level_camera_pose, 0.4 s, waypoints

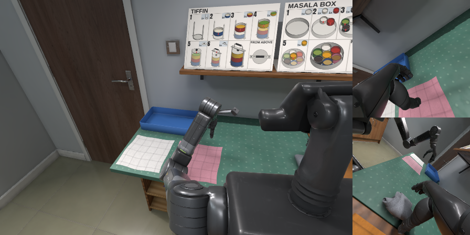R 615 623 600, -19 98 4, -97 -19 17, 96, tips 15 -13 123, 21 106 124, 4 107 125, -13 107 122, -28 104 102. L 137 577 734, 0 100 0, -14 0 -99, 60, tips 15 -9 124, 21 -84 126, 4 -84 125, -12 -85 122, -28 -87 109. Base. Camera 1509, -4 55 83, 100 7 0
R654656400481598504403481517096t500500500i500500500m500500500r500500500l500500500 L534644434500600500486500401060t500500500i500500500m500500500r500500500l500500500 B500500500

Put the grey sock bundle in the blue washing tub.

R646658401500600501401500517096i500501500r501500500 L534644433500600500486500401060
